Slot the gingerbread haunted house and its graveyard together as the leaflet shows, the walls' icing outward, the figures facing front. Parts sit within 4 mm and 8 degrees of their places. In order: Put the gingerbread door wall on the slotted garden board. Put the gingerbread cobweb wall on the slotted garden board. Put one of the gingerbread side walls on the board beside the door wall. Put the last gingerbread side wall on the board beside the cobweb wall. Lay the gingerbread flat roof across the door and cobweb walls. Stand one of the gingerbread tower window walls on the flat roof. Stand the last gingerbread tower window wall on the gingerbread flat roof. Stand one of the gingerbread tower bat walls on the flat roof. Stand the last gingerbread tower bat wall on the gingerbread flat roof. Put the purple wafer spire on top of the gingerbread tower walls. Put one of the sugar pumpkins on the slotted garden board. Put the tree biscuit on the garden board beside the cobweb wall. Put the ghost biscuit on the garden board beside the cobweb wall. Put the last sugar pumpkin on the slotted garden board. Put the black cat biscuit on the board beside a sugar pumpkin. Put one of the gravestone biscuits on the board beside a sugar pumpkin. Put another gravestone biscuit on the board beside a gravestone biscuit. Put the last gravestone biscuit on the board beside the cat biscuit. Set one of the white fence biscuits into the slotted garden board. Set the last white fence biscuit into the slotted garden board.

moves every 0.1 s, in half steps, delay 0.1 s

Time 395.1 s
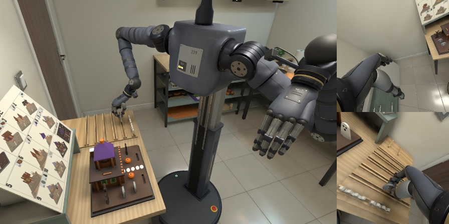C532 R431659483500600499406499467002t515538624i524555626m507556625r490541558l479541553e429559545 L567573339500600500572500569096t515512623i521394624m504394625r487393622l472396602e631588371

R518498372501502498500r500501498l500501498
R516500371
R518500372
R520500376
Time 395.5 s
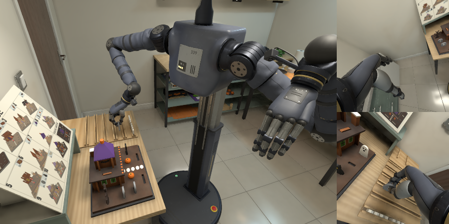C532 R434658459500600500405500467002t515538624i524555626m507556625r490542556l478542551e420570527 L566574339500600500572500569096t515512623i521394624m504394625r487393622l472396602e631588371

R519500381499502502500e486544378
R516500388e494534387
R511502410500502500500e501524410
R509508436
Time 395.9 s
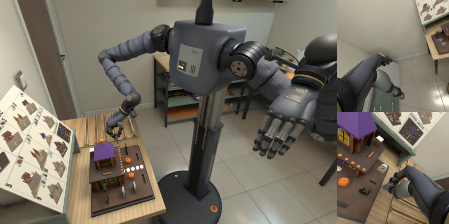C532 R438658433500600500405500468002t515538624i524555626m507556625r490542556l478542551e417580501 L567574339500600500572500569096t515512623i521394624m504394625r487393622l472396602e631588371

R505516464
R504522485
R500514497
R500504500
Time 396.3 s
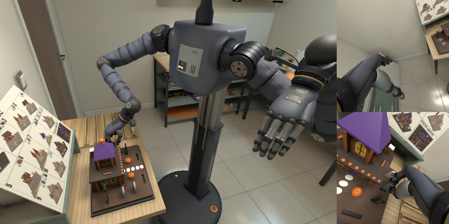C532 R440662424500600500405500469002t515538624i524555626m507556625r490542556l478542551e419584492 L567574339500600500572500569096t515512623i521394624m504394625r487393622l472396602e631588371

hold
R500500500
hold
R500504500499500502500
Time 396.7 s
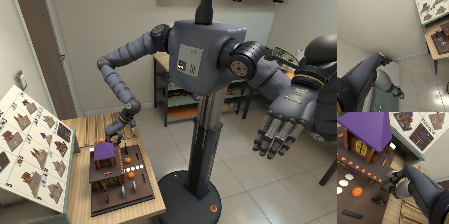C532 R439662423500600500405500469002t515538624i524555626m507556625r490542556l478542551e419584492 L567574339500600500572500569096t515512623i521394624m504394625r487393622l472396602e631588371

R500510500t503513496r499501500
R500512500499502502500
R501512498498502503500
R501512498
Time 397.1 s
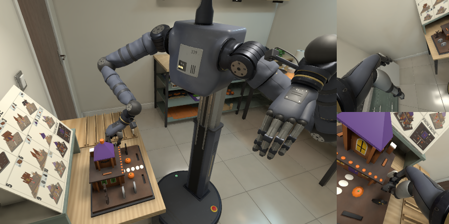C532 R439664423499600499405499469002t515538624i524555626m507556625r490543556l478542551e419585492 L567574339500600500572500569096t515512623i521394624m504394625r487393622l472396602e631588371

R500510500
R500510500
R500512500
R500512500
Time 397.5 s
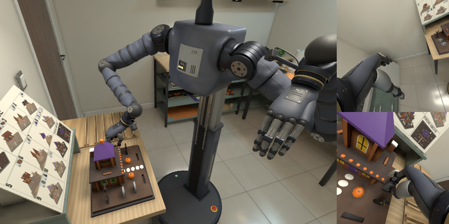C532 R439667423498600498405498470002t515538624i524555626m507556625r489543556l478542551e420587491 L567574339500600500572500569096t515512623i521394624m504394625r487393622l472396602e631588371

R500512500
R500510500
hold
hold
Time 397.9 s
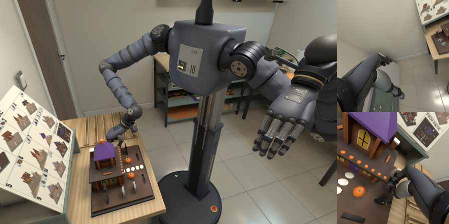C532 R439669423498600498405498470002t515538624i524555626m507556625r489543556l478542551e421588491 L567574339500600500572500569096t515512623i521394624m504394625r487393622l472396602e631588371

hold
R500504500t503511496i499494498
Rt501505498i499497499m499497499
Rt500499500i500501500m500501500
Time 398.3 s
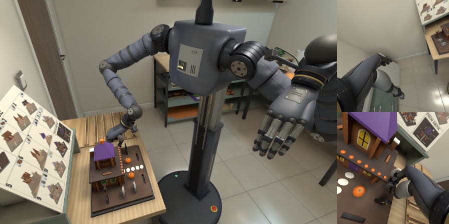C532 R439669423498600498405497470003t515538624i524555626m507556625r489543556l478542551e421588491 L567574339500600500572500569096t515512623i521394624m504394625r487393622l472396602e631588371

R500502500t500498500i500502500m500502500
R500498500t500498500i500503500m501503500
R499492502t500497500i500504500m500504500e495490496
R497476500t500493500i500508500m500507500r500498502l500499501
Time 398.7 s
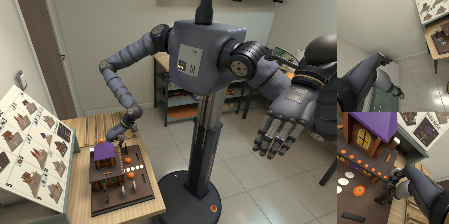C532 R439668423498600498405498470009t515535624i524559626m507559625r489543556l478542551e420587491 L567574339500600500572500569096t515512623i521394624m504394625r487393622l472396602e631588371

R499460504t500493500r500498506l501498505
R507442523r500500505l500499504
R512438550501498498500r500500503l500500504
R518464587r500500502l501499504e490472568
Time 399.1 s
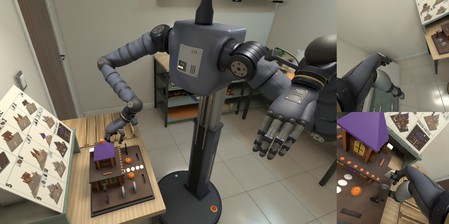C532 R441657428498600498405498469022t515529624i524565626m507565625r490541561l478540555e418582497 L567574339500600500572500569096t515512623i521394624m504394625r487393622l472396602e631588371

R527496619501498498500m499500500r500500502l501499504e501480587
R531512633501498498500r500500502e511484600
R530514632501496498500r500500502e519480603
R529516623501496498500r500500502e524478597
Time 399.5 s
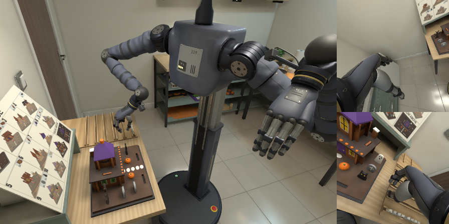C532 R446657452499600499405499468022t515528624i524565626m506565625r490541564l479539559e418579512 L567574339500600500572500569096t515512623i521394624m504394625r487393622l472396602e631588371

R525518608e523478581
R518524572501498498500r500499501e518488549
R509528537
R502520514503500500500
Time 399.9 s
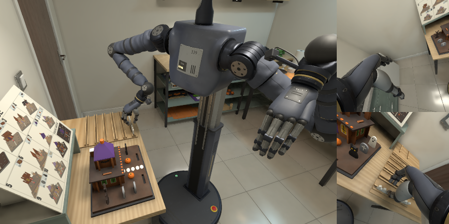C532 R450662472500600499406500466022t515528624i524565626m506565625r490540565l479539559e423575529 L567573339500600500572500569096t515512623i521394624m504394625r487393622l472396602e631588371

hold
hold
hold
R500508500t500504500i500495500m500496500
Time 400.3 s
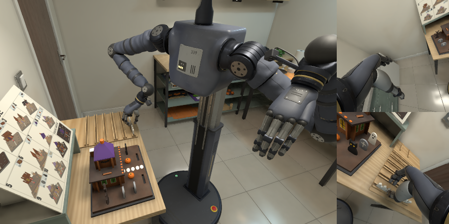C532 R450663472500600500406500466022t515528624i524565626m506565625r490540566l479539559e423576529 L567574339500600500572500569096t515512623i521394624m504394625r487393622l472396602e631588371

R500520500t500505500i500494500
R500526497i500494500m500495500
R500526497t500504500i499494500m500495500
R500522500t500504500i500494500m500495500
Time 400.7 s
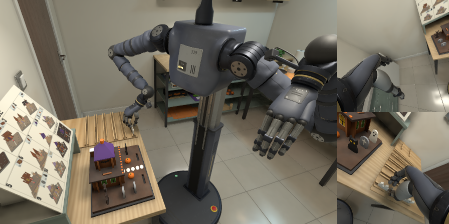C532 R450668472500600500406500466010t515533624i524558626m506559625r490540566l479539559e423579527 L567574339500600500572500569096t515512623i521394624m504394625r487393622l472396602e631588371

R499518502t500504500i500493499m500495500
R500512500t500504500i500494499m500495500
R502506501498498499500t500499500i499499500m500495500
R502504501t501503499i499498499m500500499e507502511
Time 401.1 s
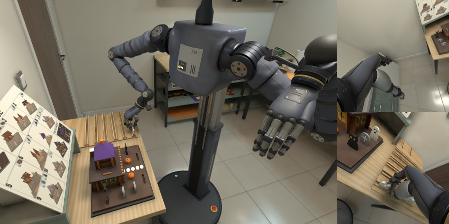C532 R450671472500600500406500466003t515535625i525553626m506554626r490540566l479539559e424580526 L567574339500600500572500569096t515512623i521394624m504394625r487393622l472396602e631588371

R500502500500500500500t501508497i499496498m500499498r500500499l500500499e509506512
R500502500t501514496i499494498m500497498r500500497l501500497
Rt501514496i498493498m500495498
R500500500i498492497r500500497l501501497
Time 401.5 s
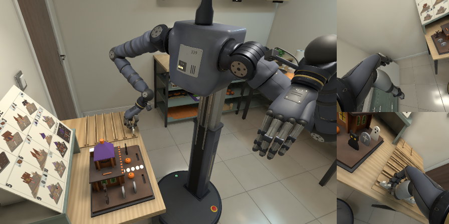C532 R450671472500600500406500466002t515537624i524554626m506554625r490540564l479539557e425580528 L567574339500600500572500569096t515512623i521394624m504394625r487393622l472396602e631588371

Rt501511496r500500497
R500498500l500500498
R500486500t502512496r500501497l500500498
R501472498
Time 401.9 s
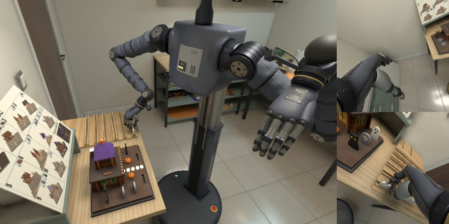C532 R450670472500600500406500466001t515537624i524553626m506554625r490540560l479540554e425580528 L567574339500600500572500569096t515512623i521394624m504394625r487393622l472396602e631588371

R504456485r500501497l500501498
R510446465
R520458432500502500500e488528443
R527478402500504500500r500501499l500501499e487556402
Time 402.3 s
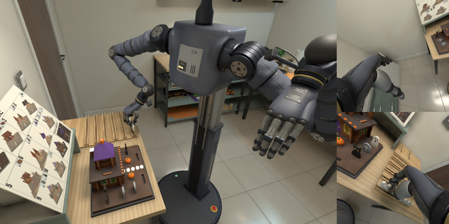C532 R453661464500600500406500466001t515537624i524553625m506554625r490541557l478541552e423580524 L567573339500600500572500569096t515512623i521394624m504394625r487393622l472396602e631588371

R531490388e495564382
R531492388500502503500e505560382
R533492389500504503500r500501499l500500499e513552381
R533494392e523544389
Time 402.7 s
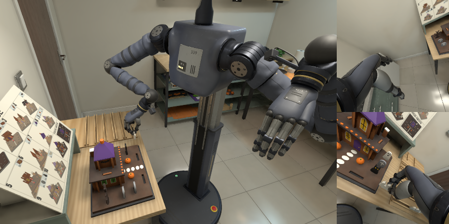C532 R459659443499600500405499468001t515537624i524553625m506554625r490542557l478542551e423591505 L567574339500600500572500569096t515512623i521394624m504394625r487393622l472396602e631588371

R530498399500502500500e526536401
R526504411500502500500e528528415
R519512433499502502500e525520441
R512522459e520514465
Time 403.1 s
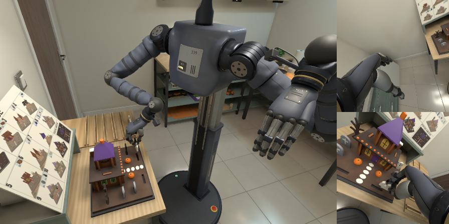C532 R465660421499600500405499470001t515537624i524553625m506554625r490543556l478542551e430600481 L567574339500600500572500569096t515512623i521394624m504394625r487393622l472396602e631588371

R506528482
R502526497
R499514502
hold
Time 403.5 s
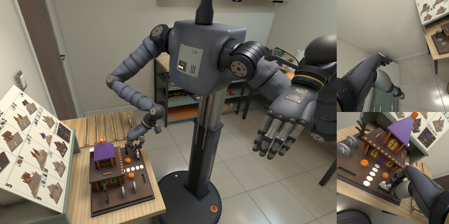C532 R466664419498600500405498470001t515537624i524553625m506554625r490543556l478541551e432602479 L567574339500600500572500569096t515512623i521394624m504394625r487393622l472396602e631588371

R500500500
R500500500
hold
R500504500500500497500
